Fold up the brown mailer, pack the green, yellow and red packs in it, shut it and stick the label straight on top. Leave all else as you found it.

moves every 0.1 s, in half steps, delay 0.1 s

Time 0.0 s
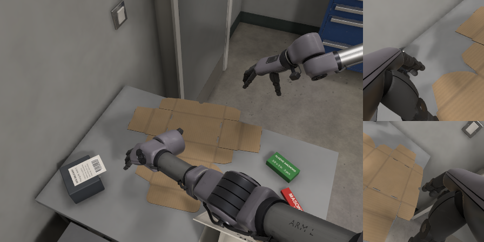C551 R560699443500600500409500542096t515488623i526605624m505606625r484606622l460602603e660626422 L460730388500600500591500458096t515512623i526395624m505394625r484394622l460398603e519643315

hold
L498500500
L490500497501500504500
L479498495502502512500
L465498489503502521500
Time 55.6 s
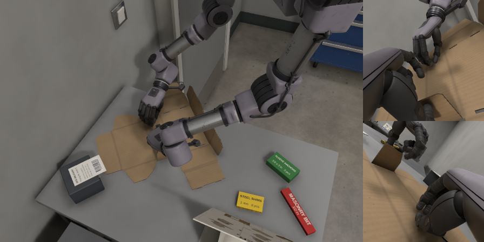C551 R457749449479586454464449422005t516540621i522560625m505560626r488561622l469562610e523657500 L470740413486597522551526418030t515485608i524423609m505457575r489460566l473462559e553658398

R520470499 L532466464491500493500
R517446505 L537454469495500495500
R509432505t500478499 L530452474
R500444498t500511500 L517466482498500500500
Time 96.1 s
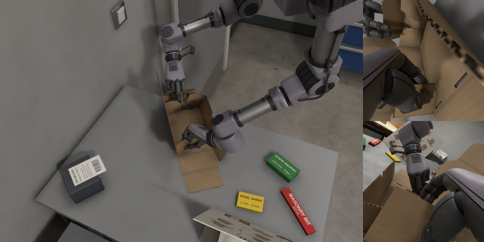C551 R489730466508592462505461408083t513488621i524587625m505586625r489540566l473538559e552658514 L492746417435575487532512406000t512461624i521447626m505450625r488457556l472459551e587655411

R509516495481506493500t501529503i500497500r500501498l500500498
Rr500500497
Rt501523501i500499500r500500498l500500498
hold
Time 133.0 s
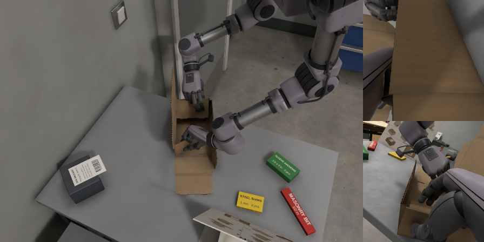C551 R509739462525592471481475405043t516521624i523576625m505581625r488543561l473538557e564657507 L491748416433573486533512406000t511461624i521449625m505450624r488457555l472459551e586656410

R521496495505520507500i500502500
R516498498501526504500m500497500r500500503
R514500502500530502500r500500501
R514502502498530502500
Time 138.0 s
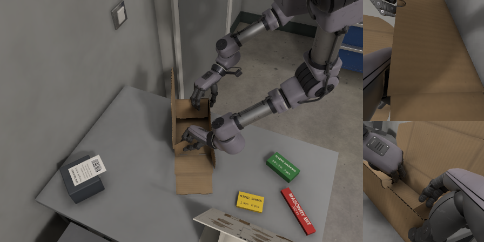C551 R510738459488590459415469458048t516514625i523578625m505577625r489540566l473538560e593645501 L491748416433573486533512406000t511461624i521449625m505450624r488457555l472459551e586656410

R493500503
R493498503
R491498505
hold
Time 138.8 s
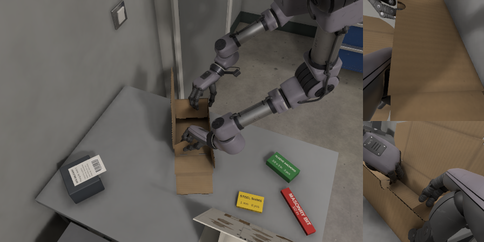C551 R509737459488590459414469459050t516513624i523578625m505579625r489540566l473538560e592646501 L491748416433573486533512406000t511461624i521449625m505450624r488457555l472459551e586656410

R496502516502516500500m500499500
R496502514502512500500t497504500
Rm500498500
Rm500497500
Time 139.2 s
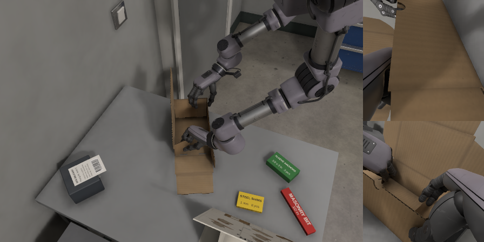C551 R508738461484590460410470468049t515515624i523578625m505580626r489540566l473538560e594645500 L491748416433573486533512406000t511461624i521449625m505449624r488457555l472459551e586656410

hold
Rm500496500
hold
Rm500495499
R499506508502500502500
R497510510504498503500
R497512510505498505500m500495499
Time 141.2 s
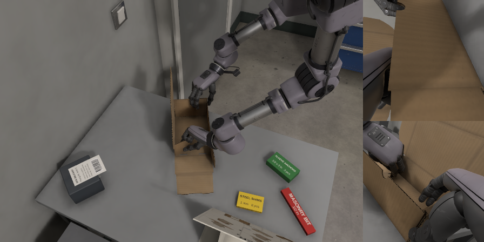C551 R509740463487592464419469450049t515515625i523578625m505580626r489540566l473538560e591647504 L491748416433573486533512406000t511461624i521449625m505450624r488457555l472459551e586656410

R500502512512474504500m500493499
R502502510514474504500t502501500
R502502512514474504500t504497500
R502502512514474504500m500493498
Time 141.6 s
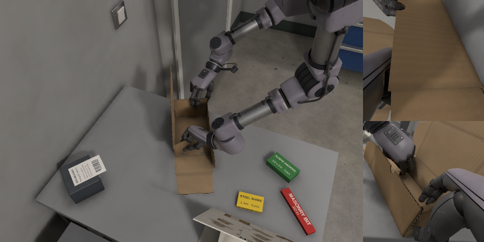C551 R509740464490594469431471434045t511519624i523578625m505579626r489540566l473538560e588648506 L491748416433573486533512406000t511461624i521449625m505450624r488457555l472459551e586656410

R502502510511474506500t502497500m500492498
R500502510511476508500
R497504510511474510500
R495504509511474510500m500492498
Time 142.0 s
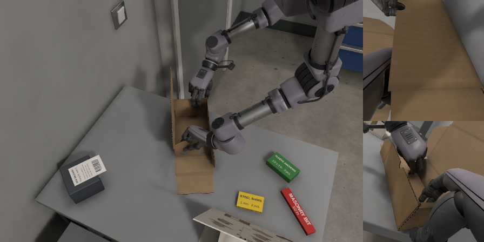C551 R508740466490596475445474420048t514516624i523578625m505579626r489540566l473538560e586649506 L491748416433573486533512406000t511461624i521449625m505450624r488457555l472459551e586656410

R492504511511476510500
R492504511511476510500
R490504511510474512500
R489504508510476514500
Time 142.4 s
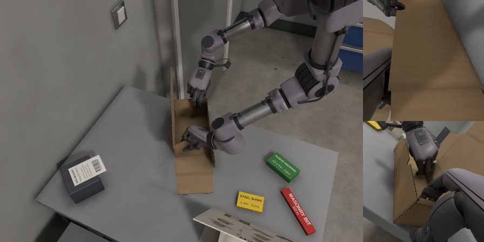C551 R506740466487597479463476410047t514516624i523578625m505577625r489540566l473538560e583651507 L491748416433573486533512406000t511461624i521449625m505449624r488457555l472459551e586656410

R485504508508478515500m500495499
R483504507508480515500
R485504508508480513500m500496500
R487504508506480513500m500497500
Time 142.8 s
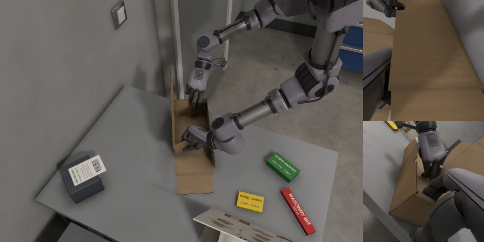C551 R504741467480596482481478404047t514516624i523578625m505576624r489540566l473538560e580652507 L491748416433573486533512406000t511461624i521449625m505450624r488457555l472459551e586656410

R487504508506482513500
R491502507505488509500
hold
R499502506m500497500
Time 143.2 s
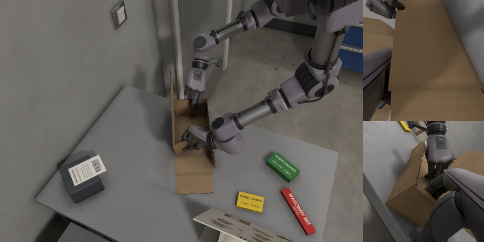C551 R501741467475595483495481402047t514516624i523578625m505577625r489540566l473538560e577653507 L491748416433573486533512406000t511461624i521449625m505450624r488457555l472459551e586656410

hold
Rt501501500i500498500m500498500
R497504504499498504500t501505500i500495500m500499500
R496506501499496506500
R494508501499494508500i500501500m500499500
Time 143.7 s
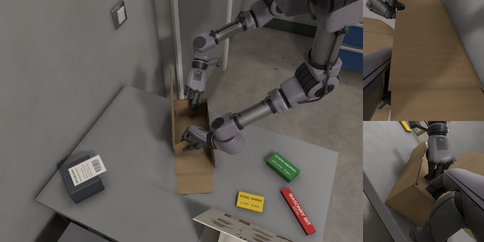C551 R501741467473595482497480402045t515518624i523577625m505578625r489540566l473538560e577653507 L491748416433573486533512406000t511461624i521449625m505450624r488457555l472459551e586656410

R494508499499492508500t500503500i500501500m500499500
R496508499497492508500t500503500m500500499
R496508499497494506500m500500499
R496508497499496508500t500503500m500501500
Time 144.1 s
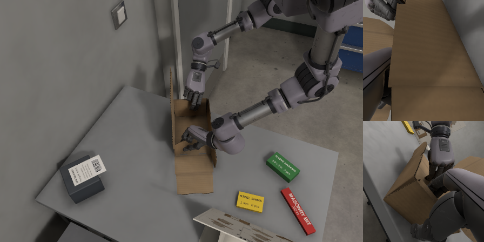C551 R499742466469593479503478402041t515522624i523578625m505578625r489540566l473538560e575654508 L491748416433573486533512406000t511461624i521449625m505450624r488457555l472459551e586656410

R497508495498498510500
R497508495498500512500t499503501
R497510495498500510500t499503500
R495510493499500508500t500503500r500501502
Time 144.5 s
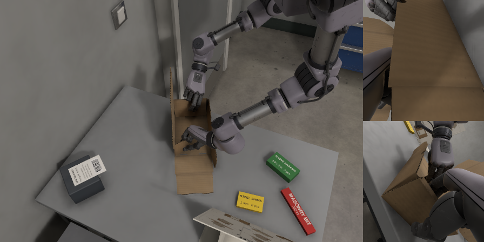C551 R498743466462589477506477403039t515525625i523578626m505579625r489539564l473538560e575654509 L491748416433573485533512406000t511461624i521449625m505450624r488457555l472459551e586656410

R497510495501498506500t500504500
R497510495501500506500
R497510495501500506500t500503500
Rt500504500
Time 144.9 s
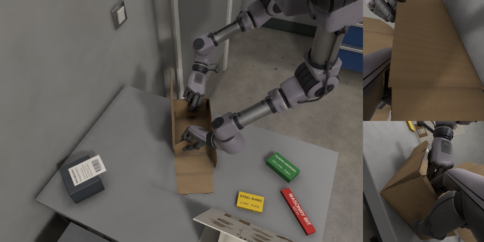C551 R497743465456587476507477403035t515529625i523578626m505579625r489539563l473538560e575654509 L491748416433573485533512406000t511461624i521449625m505450624r488457555l472459551e586656410

hold
Rt500503500
Rt500503500 L504528499
Rt500503500 L504516499
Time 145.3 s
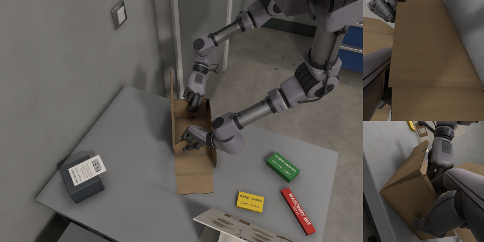C551 R497743465455586476508477403031t515532624i523578626m505579625r489539563l473538560e575654509 L491748416433573485533512406000t511461624i521449625m505450624r488457555l472459551e586656410

Rt500503500 L504504499
Rt500503500 L502502500
Rt500499500
Rt501513495i499492499m500493499r500501500l500500498
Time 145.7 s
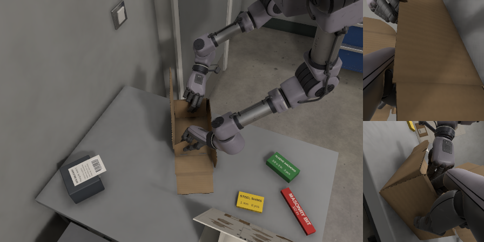C551 R497743465455586476508477403029t515535625i523579626m505579625r489540565l473538560e575654509 L491747416434574486533512406000t511461624i521449625m505449624r488457556l472459551e586656410

Rt503526488i499484497m500486496r500500498
Rt505535481i498479495m500481494r500500497l500500497
Ri499485496m500487495r500500497
Rt505535481i499490498m500492498r500500497l500500498
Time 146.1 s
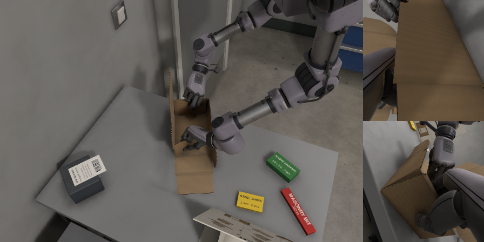C551 R496743465455586476508478403011t515539623i522566623m505566622r488542563l473538557e575654508 L491747416434574486533512406000t511461624i521449625m505449624r488457556l472459551e586656410

Rt504527487i500494499m500495499r500500498 L504506501
Rt501509497i500498500m500498500r500499500l500501500 L504512501
Rt500499500i500500499m500500499r500499501l500500501 L504518501
R503504494t500499500 L504526501
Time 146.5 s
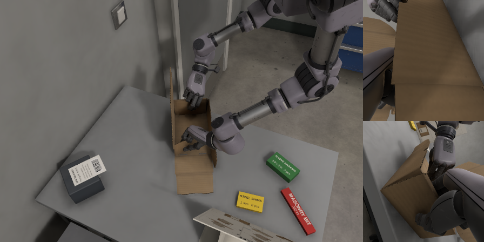C551 R496743465455586477508478403012t515539623i522566624m505566623r488543562l473538556e575654508 L491747416433573486533512406000t511461624i521449625m505449624r488457556l472459551e586656410

Rt500499500i500501500m500501500 L504530501
Ri500501500m500501500 L504532501
R502504498500500498500t500500499i500501500m500501500
R510500500500506488500m500501500r500500502
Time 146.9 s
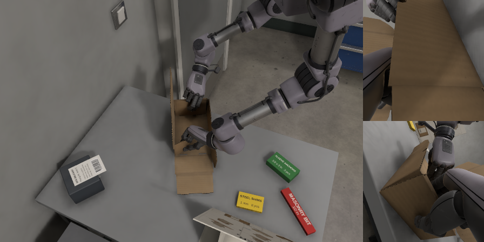C551 R497743465456586476508477403017t515536624i522569624m505568622r488542562l473538557e574654508 L491748416433573486533512406000t511461624i521449625m505450624r488456555l472459551e586656410

R520496501500510476500
R528492502501512470500t501502499
R528490504501514470500
R526488504501514470500t501503499m500499499
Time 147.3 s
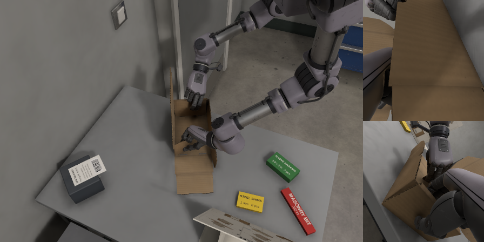C551 R501742465469593479497477403019t514535623i523569624m505570623r488542564l473538557e576654507 L491748416433573486533512406000t511461624i521449625m505450624r488456555l472459551e586656410

R524490504498514471500i500499500r500500499
R528492504496514473500m500498499
R530492503492516472500
R532494503490516472500m500497499
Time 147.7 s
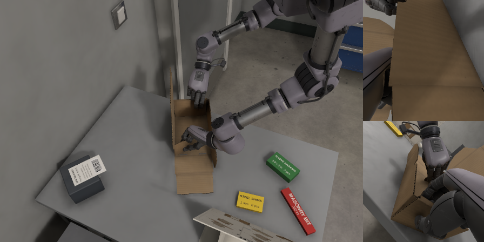C551 R506741465486597479482477404019t515536622i522569624m505571622r488542563l473538557e579652506 L491748416433573486533512406000t511461624i521449625m505450624r488456555l472459551e586656410

R530494503488518474500
R522496501489520482500t502503500i500499500m500496499
R514498498492524489500i500498500
R510498498493526491500i500497500m500495499
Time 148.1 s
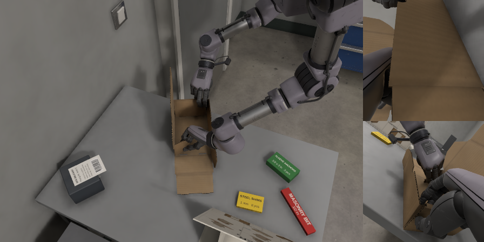C551 R511739465498596473465474410020t514535623i522568624m505571622r488542563l473538557e582651509 L491748416433573486533512406000t511461624i521449625m505450624r488456555l472459551e586656410

R513500496491528491500t503505499i500497500
R513500496491528493500i500497499m500494498
R511500496491528493500t505507499
R509498495491528493500t505507498m500493498
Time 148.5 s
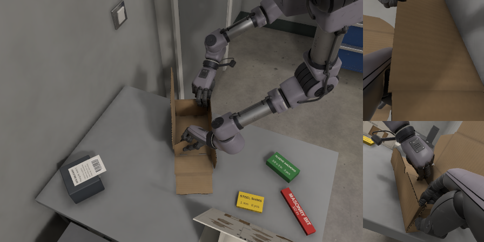C551 R513739464498595468447472420019t512534624i522564623m505570623r488542563l473538557e585649509 L491748416433573485533512406000t511461624i521449625m505450624r488456555l472459551e586656410

R503496492491530495500t506508498i500499500m500493497
R502496490491530495500
R502494490491530495500t507510497
R500494490491532495500t509511497m500493497
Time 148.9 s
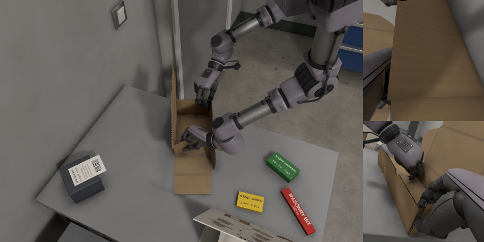C551 R514739463496593463431471434020t510532624i522563623m505570623r488542563l473538557e589647508 L491748416433573486533512406000t511461624i521449625m505450624r488456555l472459551e585656410

R498494488491532495500t511513496 L506532499
R494494487492530497500t513515496m500493496
R490492484494526499500t515516496
R486492486496518501500t517519496
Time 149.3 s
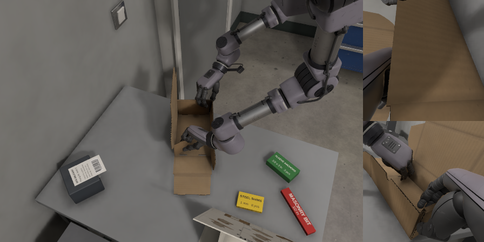C551 R515738461492591460419471450023t506528624i522563623m505568623r488542563l473538557e593645504 L491748416433573486533512406000t511461624i521449625m505450624r488456555l472459551e585656410

R480494487t519521495
R475494490t521524494
R473494490t522526493
R469494489t522528492
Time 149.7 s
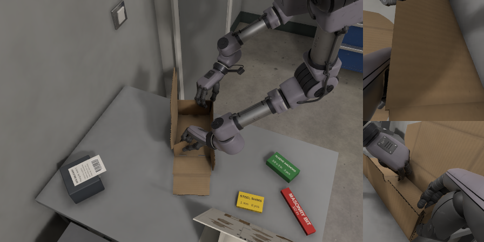C551 R514738461492591460417472452025t506526624i522563623m505567623r488542563l473538557e594645502 L491748416433573485533512406000t510461624i521449625m505450624r488456555l472459551e585656410

R473494490t522530492m500496496
R479494491t522530491m500496495
Rt522531491
hold
R481494489t522532490
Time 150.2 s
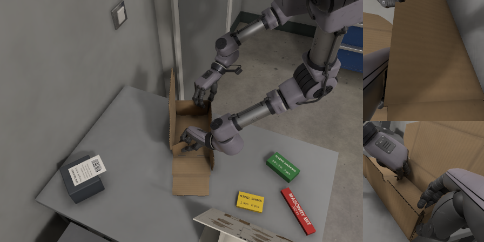C551 R512738461492591460417472452025t506526624i522563623m505568622r488542563l473538557e593645502 L490748416433572485533512406000t509461624i521449625m505450624r488456555l472459551e585656409

hold
Rt522532489
hold
R481494489495504505500t522528490i500505501m500500497r500500501
R481494489495500505500t521519493i501511502m500506499r500499502l500500501
R481492489497496508500t520513495i501513502m500512500l500500502
R488492488497494506500t519512496i501510502m500512502r500499502
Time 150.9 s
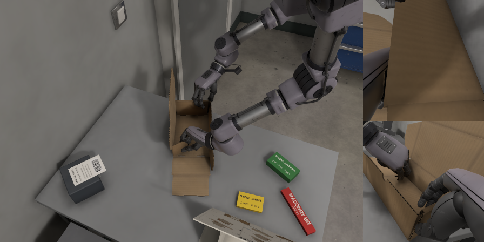C551 R511738461492591460419471450030t510524624i522568624m505572621r489542564l473538557e592646503 L490748416433572485533512406000t509461624i521449625m505450624r488456555l472459551e585656409

R492494489499494506500t514513496m500511502
R493496491499494506500t509514496m500505502l500500501
R495496491499492506500t507514497i500501500m500500502
R495494493499492504500t503514498m500497502
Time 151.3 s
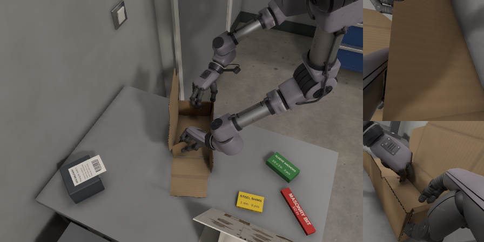C551 R511737460491591460423468444049t524517624i523578626m505585624r489541566l473538559e591647504 L490748415433572485533512406000t509461624i521449625m505450624r488456555l472459551e585656409

R500492490500500502500t501513498m500496501
R504490484498510502500t499513498m500496500
R505492483496520499500t499514498m500497500
R498496486494528497500m500497500
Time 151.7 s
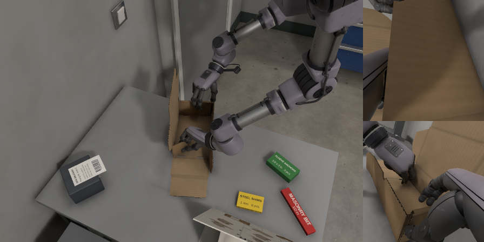C551 R511737459490591460425467443049t521515625i523578626m505581625r489541566l473538559e592646503 L490748415433572485533512406000t509461624i521449625m505450624r488457555l472459551e585656409

R494496487494532497500t501515498
R494496485494532499500m500499500
R492496487494522499500t504519498
hold
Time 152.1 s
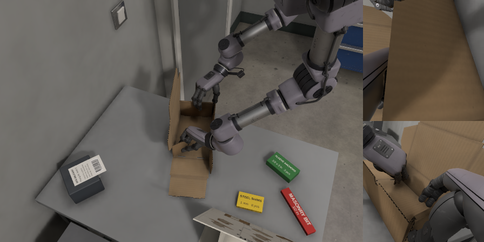C551 R512736457485591460414468460053t514510624i523578626m505578625r489541566l473538559e595644498 L490748416433572485533512406000t509461624i521449625m505450624r488456555l472459551e585656409

R489496492498504502500t507522498
Rt507524498
R491496493500500502500t508525497
R489496492500488502500t508526497
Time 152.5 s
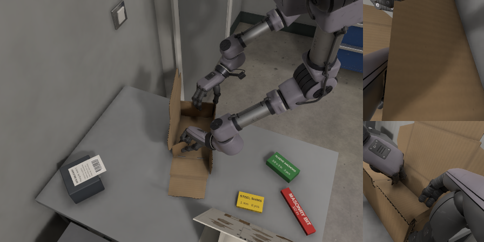C551 R512736457484590460413468463054t513509624i523578626m505578625r489541566l473538559e596643497 L490748415433572485533512406000t509461624i521449625m505450624r488456555l472459551e585656409

R489496494500474502500t508526497
R488496496500466502500t508526497
R494498497502464500500t507526496
R507500495504464501500
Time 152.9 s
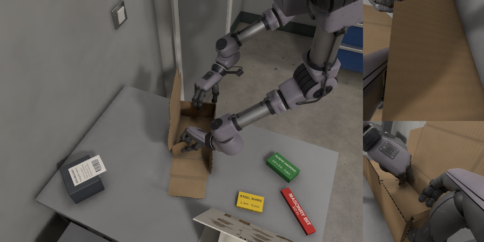C551 R512737457491591459420469448050t516514625i523578626m505578625r489541566l473538559e593646501 L490748415432572485533512406000t509461624i521449625m505450624r488456555l472459551e585656409

R520500491504468501500
R522500485498486502500t504519496
R515498482493506503500t503514497
R511498483491516503500t502511497
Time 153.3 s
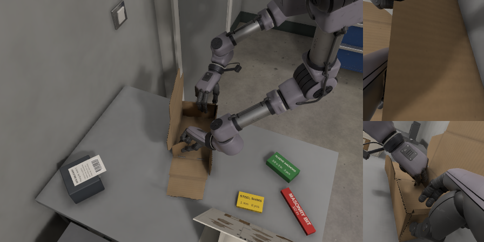C551 R516737456499592460433470432040t518523624i523578626m505578625r489541566l473538559e590647502 L490748415432572485533512406000t509461624i521449625m505450624r488456555l472459551e585656409

R507498481491520503500t502510498
R500500484490522500500t501509498
R494500485490524500500t502509498
R490500486492526501500t503509498
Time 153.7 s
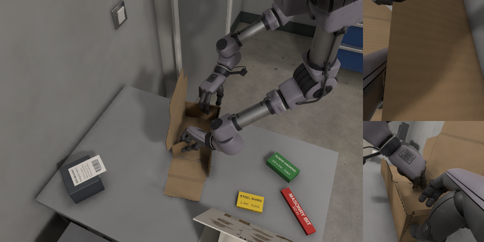C551 R518737454494589456425466443043t516520624i523578626m505578625r489541566l473538559e593645501 L490748416432572485533512406000t509461624i521449625m505450624r488456555l472459551e585656409

R488500484492524501500t503510499
R482500485494516501500t504511499
R474500488
R467500489t506514499
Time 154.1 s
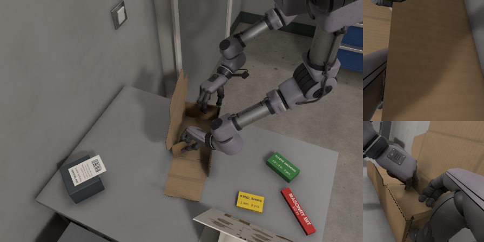C551 R516736453488588453418465455049t513514624i523578626m505578625r489541566l473538559e595644500 L490748416433572485533512406000t509461624i521449625m505450624r488456555l472459551e585656409

R465500491t505517499
R468500495497500504500t505521499
R470500497t504524499
R472498500497498504500t504526498
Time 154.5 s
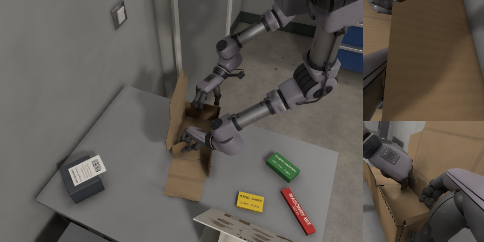C551 R512737454489588453417466455057t516506624i523578626m505578625r489541566l473538559e592646500 L490748415433572485533512406000t509461624i521449625m505450624r488456555l472459551e585656409

R475496502497498504500t503527498
R473496502497498504500t503528497
R475498502497498504500t503527496
R473496502499496504500t503525496
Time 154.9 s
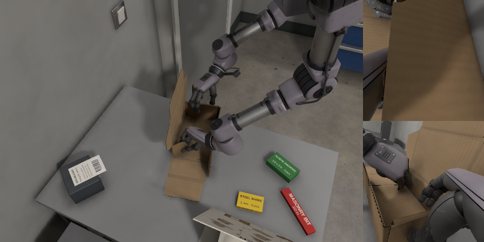C551 R509737455490587453419465453051t516512625i523578626m505578625r489541566l473538559e590647502 L490748416432572485533512406000t509461624i521449625m505450624r488456555l472459551e585656409

R473496504499496504500t503524496
R471496504498496502500t503522496
R471498506498496502500
R477496503t502518496
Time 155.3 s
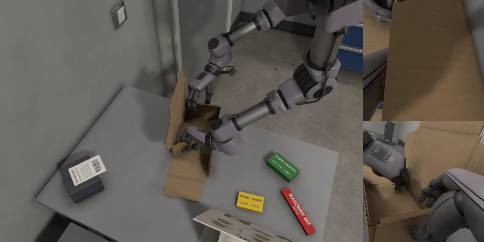C551 R506737457492587452421465450045t516519625i523578626m505578625r489541566l473538559e586649505 L490748415432572485533512406000t509461624i521449625m505450624r488456555l472459551e585656409

Rt502516497
R490498497500500502500t502514497
Rt503513498l500499500
Rt503512498
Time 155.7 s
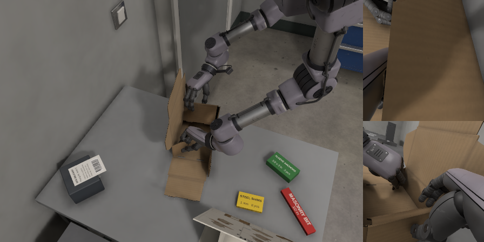C551 R504737458492587452421465449042t515521624i523578626m505578625r489541566l473538559e585650506 L490748415432572485533512406000t509461624i521449625m505450624r488456555l472459551e585656409

Rt502511498
R495496495500498502500t502511498m500499500
R493494495498490502500t502506499i500503500m500503500
R493492495498480502500t502504499
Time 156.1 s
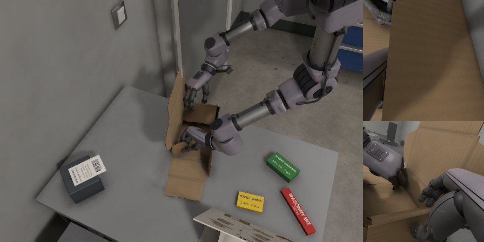C551 R504736457493587452422465448043t515520624i523578626m505578625r489541566l473537559e584650506 L490748415432572485533512406000t509461624i521449625m505450624r488456555l472459551e585656409

R493492495500474502500t503504499
R499492494500472502500t502503499l500501500
R515492492500472500500t503503500
R535494493500474500500t503503500
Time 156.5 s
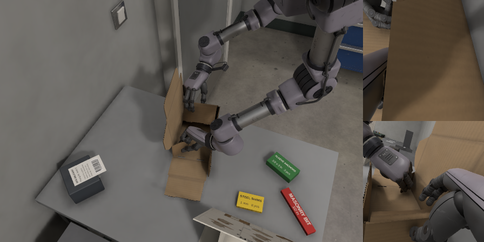C551 R503735456500587451433464435049t515517624i524581626m505581625r489541566l473537559e580652508 L490748415432572485533512406000t509461624i521449625m505450624r488456555l472459551e585656409

R550498491500474500500t503501500
R554500492498478500500t502500500
R562502491496490497500t501499500
R568502492493504495500t501498500
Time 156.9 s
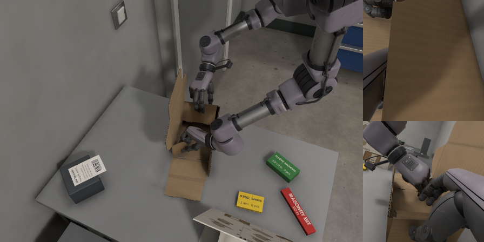C551 R513734454508587451445463425049t517517624i524581626m505581625r489541566l473538559e581651508 L490748415432572485533512406000t509461624i521449625m505450624r488456555l472459551e585656409

R554504492493518495500t500497500
R532504491492528497500t499496500
R520504491494532497500t498496500
R515504492494534497500
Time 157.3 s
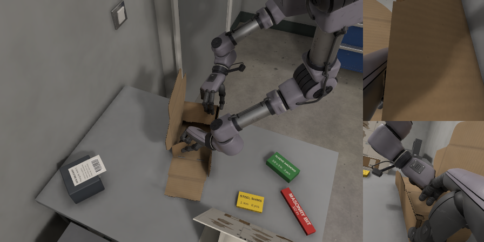C551 R522735451503584445434461436052t517514624i524581626m505581625r489541566l473538559e589647507 L490748415432572485533512406000t509461624i521450625m505450624r488457555l472459551e585656409

R507504491494534497500
R498504490494534499500
R492504489494534499500
R491504491496532499500
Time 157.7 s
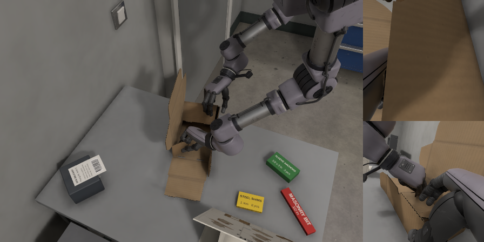C551 R521735449491581443420460456054t515512624i524581626m505581625r489541566l473538559e594645504 L490748415432572485533512406000t509461624i521450625m505450624r488457555l472459551e585656409

R497502495498520500500
hold
hold
R504502503
